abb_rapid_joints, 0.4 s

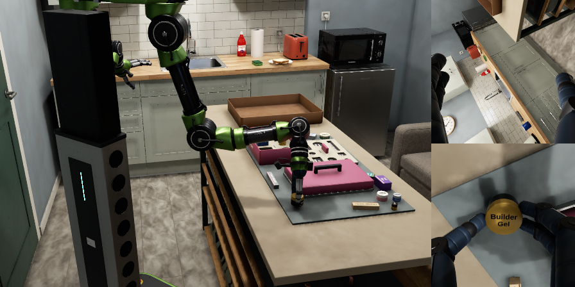R joints 60 10 91 -40 -98 -96, 239 -642 55, 0 0 -100, 87 48 0, 36, tips 0 -27 145, 12 26 147, -12 26 146. L joints 26 -3 142 0 -109 -48, 499 349 315, 89 -10 -45, -36 45 -82, 126, tips 0 75 145, 12 -74 147, -12 -74 147. Torso joints 756. Base. Camera -1055 -1222 827, 75 54 -38, 58 -82 -2
T_ROB_R: MoveAbsJ [60.4,9.7,90.9,-40.3,-98.2,-96.2], vmax, fine, tool0;
T_ROB_R: g_MoveTo 36.1;
T_ROB_R: Set_thumb [0.0,-27.2,145.1];
T_ROB_R: Set_index [11.5,26.2,146.5];
T_ROB_R: Set_middle [-11.5,25.9,146.4];
T_ROB_L: MoveAbsJ [26.1,-3.0,141.7,0.3,-109.0,-47.6], vmax, fine, tool0;
T_ROB_L: g_MoveTo 126.1;
T_ROB_L: Set_thumb [0.0,75.2,145.4];
T_ROB_L: Set_index [11.5,-74.1,146.5];
T_ROB_L: Set_middle [-11.5,-74.1,146.5];
Set_torso [755.5];
Set_base [0.0,0.0,0.0];

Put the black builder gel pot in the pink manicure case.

T_ROB_R: MoveAbsJ [49.6,10.6,101.9,-42.5,-107.9,-103.4], vmax, fine, tool0;
T_ROB_R: g_MoveTo 21.5;
T_ROB_R: Set_thumb [0.0,-18.6,142.9];
T_ROB_R: Set_index [11.5,19.0,144.7];
T_ROB_R: Set_middle [-11.5,20.2,145.0];
